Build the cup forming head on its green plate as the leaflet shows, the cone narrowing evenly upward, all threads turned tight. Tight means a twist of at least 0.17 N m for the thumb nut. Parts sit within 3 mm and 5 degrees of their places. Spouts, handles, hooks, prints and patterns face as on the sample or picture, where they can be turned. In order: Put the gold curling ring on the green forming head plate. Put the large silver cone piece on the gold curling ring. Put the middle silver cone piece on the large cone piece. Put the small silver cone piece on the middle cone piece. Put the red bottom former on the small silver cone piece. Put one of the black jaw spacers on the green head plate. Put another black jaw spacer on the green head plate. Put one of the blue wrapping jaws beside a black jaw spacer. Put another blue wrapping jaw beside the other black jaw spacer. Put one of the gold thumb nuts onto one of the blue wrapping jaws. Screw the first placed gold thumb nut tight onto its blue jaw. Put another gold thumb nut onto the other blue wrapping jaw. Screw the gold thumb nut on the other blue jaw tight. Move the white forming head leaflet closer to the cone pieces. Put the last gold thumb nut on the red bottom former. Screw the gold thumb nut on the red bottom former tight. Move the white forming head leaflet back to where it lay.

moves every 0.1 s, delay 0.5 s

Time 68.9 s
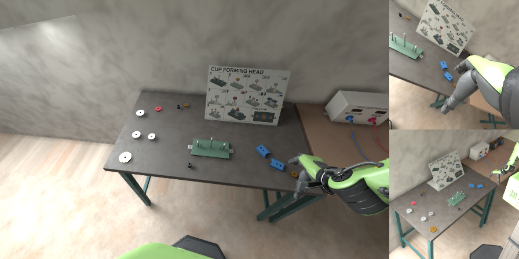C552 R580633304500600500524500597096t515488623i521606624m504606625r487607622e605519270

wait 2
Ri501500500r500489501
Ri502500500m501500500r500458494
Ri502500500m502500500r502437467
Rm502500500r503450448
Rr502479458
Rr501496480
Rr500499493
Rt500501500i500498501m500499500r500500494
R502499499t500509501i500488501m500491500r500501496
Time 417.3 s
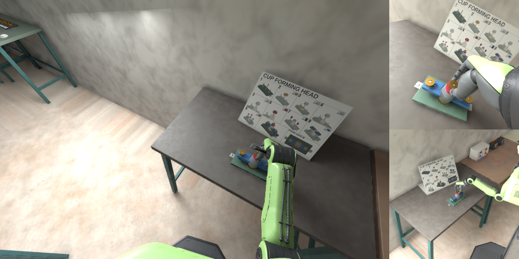C552 R570667346483598511553500585010t510530623i516564626m507545563r490543556e551636249

hold
hold
hold
R500500500500502501500
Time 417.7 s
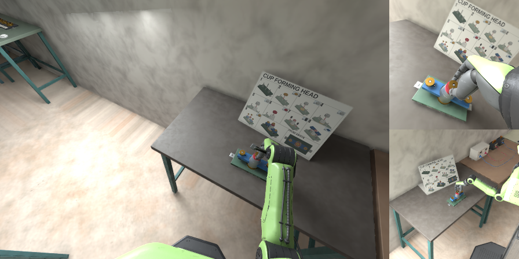C552 R570667346483598511553500585010t511530624i516564626m507545563r490543556e551636249

R500500499501504502500
R501500499503507504500t513542478i509459477
R501500499504509506500
R501500498505511507500
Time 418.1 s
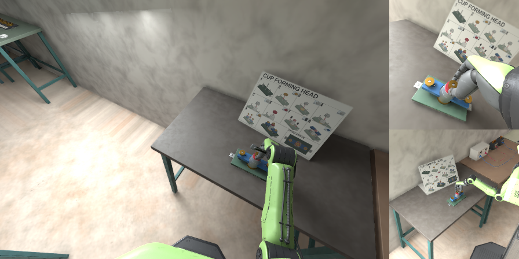C552 R570667346483598511553500585010t514529624i516564626m507545563r490543556e551636249

R501500498506511508500
R501500498506511507500
R501500498506509506500
R501500499505507505500
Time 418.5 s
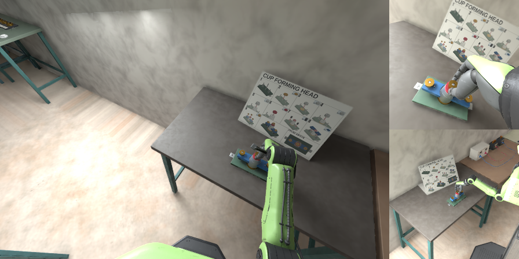C552 R570667346480597514558500582010t515529624i515564625m507545563r490543556e551636247

R501500499503505504500
hold
R500499500501502501500
hold
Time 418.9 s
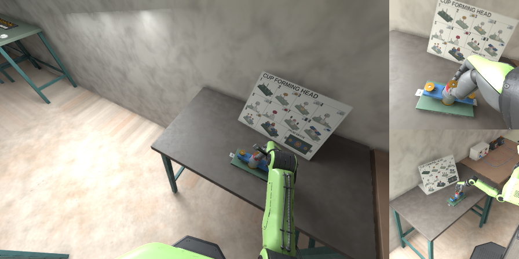C552 R570667345474593525569500572010t515530624i515564626m507545563r490543556e551637243

hold
Rt510532487i507467485
Rt504512497i502488497
Rt500499500i500501500
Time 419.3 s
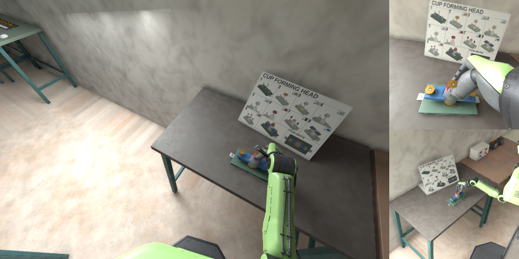C552 R570667345471591530573500569010t515530624i515564626m507545563r490543556e550638242

Rt500498500i500502500
Rt501497500i500503500
R501500500t501497500i500503500
Rt501492500i500508499m500499505r500498504
Rt500494500i500505499m500498507r500497506
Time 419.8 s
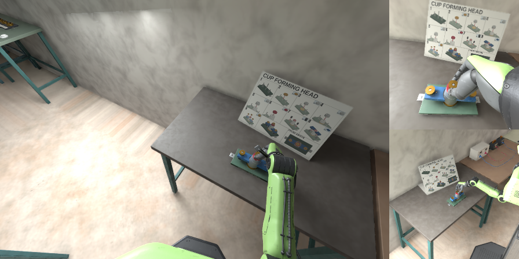C552 R570667345471591531573500568012t514528624i515566626m507545563r490543556e551638242

Rm500498508r500497507
Rm500500506r500499506
Rt501500500i500499500
Rm500501502r500500502
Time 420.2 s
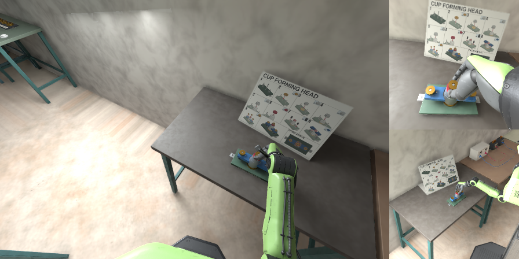C552 R571667345471591531573500568019t515524624i515571626m507544564r490543557e551638242

Rt500501500r500500501
hold
hold
R500500500498498499500
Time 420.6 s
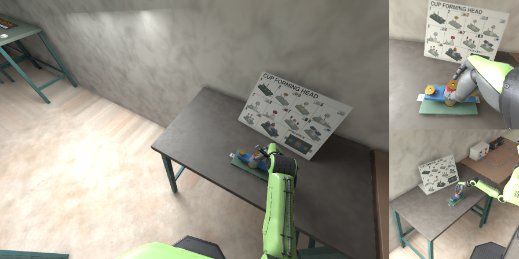C552 R571667345471591531573500568023t515520624i515573625m507543573r490540565e551638242

R499500500497496497500
R499499501495493495500
R499500502494491494500
R499499503493489492500
R499500502493487491500
R499499502493486491500
R498499501494485491500
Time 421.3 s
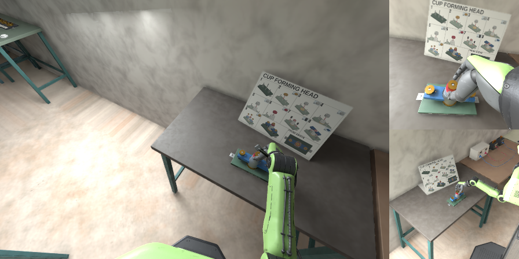C552 R571667345473592527571500571022t515521624i515573625m507544574r490540566e551637244

R498499501494485490500
R498500501495485490500
R498500501496485491500
R498500501496485491500
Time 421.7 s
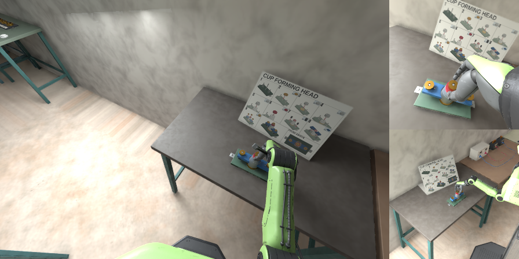C552 R571667346479596516560500580022t515521624i515573625m507544574r490540566e551636247

R498499501497485490500
R498500501498485490500
R498500500498486491500
R499500500498488492500
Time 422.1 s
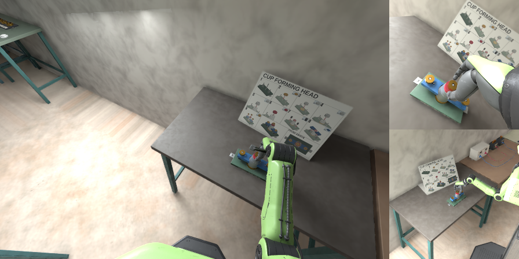C552 R570667346492600503539500592022t515521624i515573625m507544574r490540566e550635251

R499500500499491494500
R499500500500494496500
hold
hold
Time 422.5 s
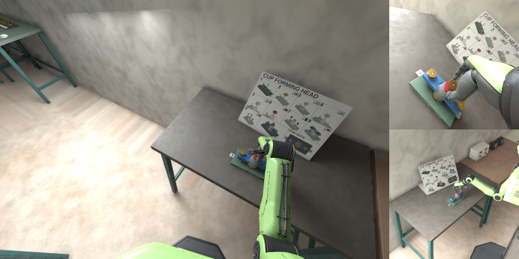C552 R570667346506600499518500598022t515521624i515573625m507544574r490540566e549635253

hold
hold
Rt500503500i500497500
Rt500504500
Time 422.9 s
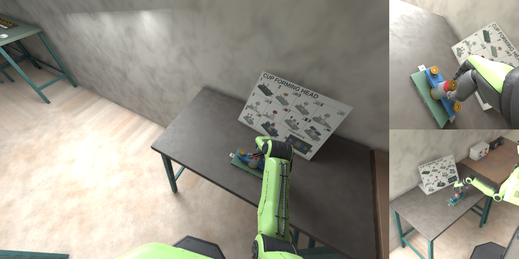C552 R570667346514599499507500600022t515521624i515573625m507544574r490540566e549635252

Ri500496500
Rt500503500i500496500m499500501
Rt500503500
Rt500503500i500496500
Rt500503500i500496500
Rt500499500i500496500
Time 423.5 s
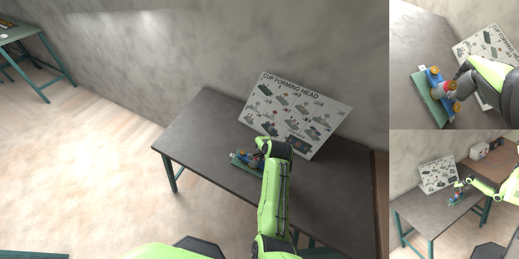C552 R570667346514599499507500600018t515524624i515570625m507544574r490540566e549635253

Rt501508498i501493498
Rt502524492i503477492m500500497r500500498
Rt504539483i506464482r500500497
Rt505541480i508462479m500500497
Rt505541480i508461479m500500497r500500497
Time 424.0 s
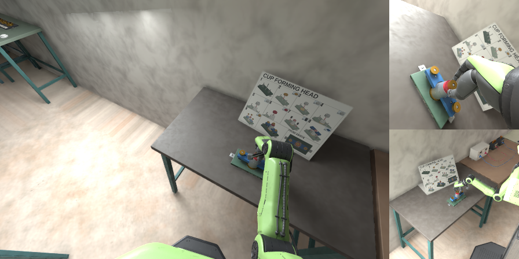C552 R570667346514599499507500600012t515527624i515565625m506543574r490540566e549635252

Rm500500497r500500497
Rm500500497
Rm500500497r500500497
hold
Rt504540480m500500497r500501497
hold
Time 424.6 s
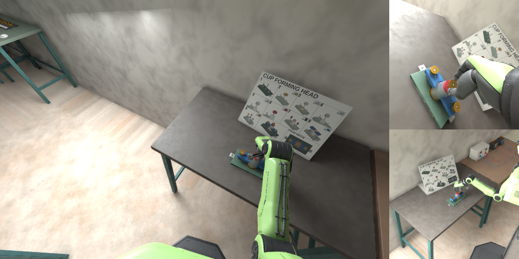C552 R570667346514599499507500600010t516529624i515565625m506544570r490540562e549635252

R499500501m500500497
Rm500501498r500501499
hold
hold
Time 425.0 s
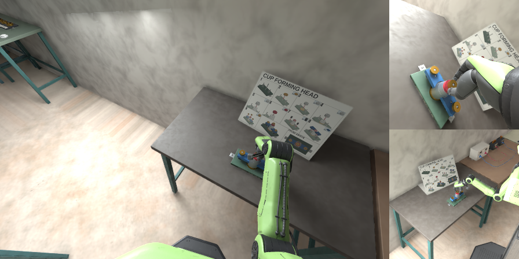C552 R570667346514599499507500600010t516529624i515565625m506544566r490540558e549635252

R499500501500502501500r500501499
R499500501500504503500
R500500501500507505500
R501500501501510507500
R501500501502513509500
R501500500502515510500
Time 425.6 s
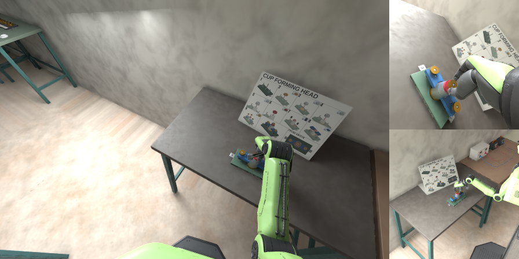C551 R570667346513599499507500600010t516529624i515564625m506545563r490542556e549635253

R502500500503515510500
R502500500503515509500
R502500500503514508500
R502500500503512507500t512540480
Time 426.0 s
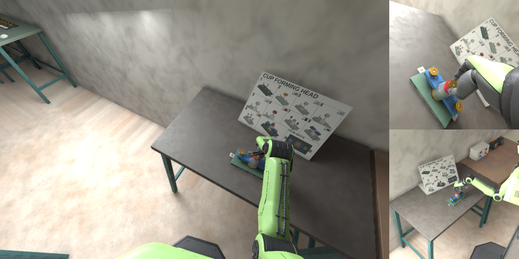C551 R570667346505600499518500598010t513529624i515564625m506545563r490543555e549635253

R502500500503509505500
R502500500502506504500t515540480
R501500500501503502500
R501500500
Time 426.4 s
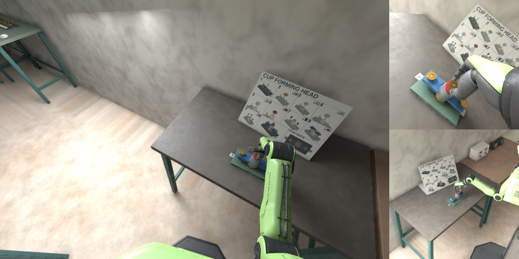C552 R570667346492600503539500592009t509530623i516564625m506545563r490543555e550635251

Rt517540480
hold
hold
R501500500501503501500t518540479
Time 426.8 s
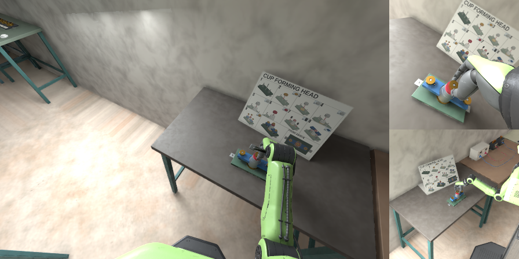C551 R570667346485599508549500587009t507530623i517564625m506545563r490543555e551636250

R502500499502505503500
R502500499503508505500
R502500499504510506500t519540479i507462479
R502500499506512508500
R502500498507513509500t520540479
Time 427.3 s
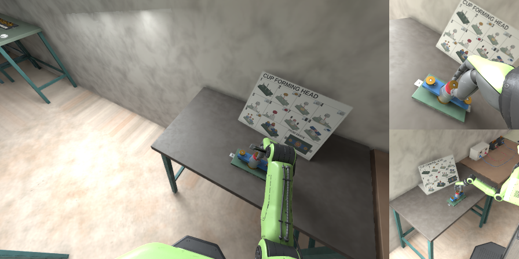C552 R570667346485598508550500587009t508530623i517564625m506545563r490543555e551636250

R502501498507513508500
R502501498506511507500
R502501498505508505500t522540479i508462480
R502501499504506504500
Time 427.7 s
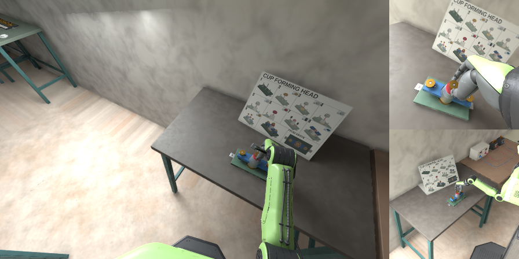C552 R570667346478596516560500580009t508531623i516564625m506545563r490543555e551636247

R502500499
hold
hold
Rt512522493i503479493
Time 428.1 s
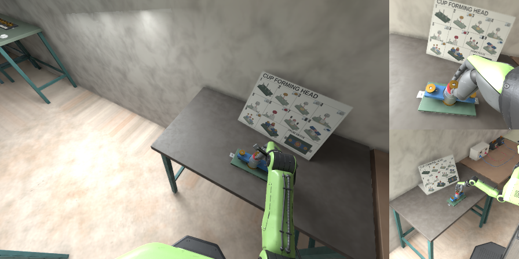C551 R570667346472592528571500571009t508531623i516565625m506545563r490543555e550637243

Rt499500500i500499500
Rt500499500i500501500
R502501500500501500500t501498500i500502500
Rt502497500i500503500
Rt503491500i500507499m500499503r500499503
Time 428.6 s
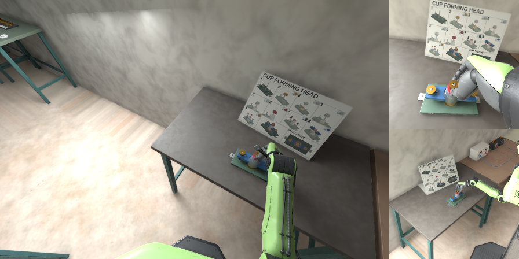C552 R570667346471591530573500569009t509531623i515565625m506545563r490543555e550638243

Rt506491501i500506500m500500506r500499505
Rt506494501i500503500m500500506r500499506
Rt504499501m500500506r500499506
Rm500499505r500499505
